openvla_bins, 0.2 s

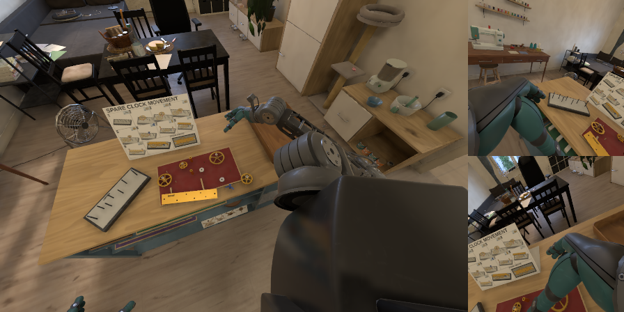R -31 -145 682, -80 44 40, 2 -65 76, 96, tips 15 -12 123, 21 106 124, 4 106 125, -13 107 122. L -295 339 353, 2 -24 97, 100 5 -1, 96, tips 15 12 123, 21 -106 124, 4 -106 125, -13 -107 122. Base. Head -83 57. Camera 788, 0 -54 -84

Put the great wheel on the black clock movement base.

128 128 128 128 128 128 255 128 128 128 128 128 128 128 128 128 128 128 128 128 128 128 128 128 128 255 128 128 128 128 128 128 128 128 128 128 128 128 132 121 104 128 128
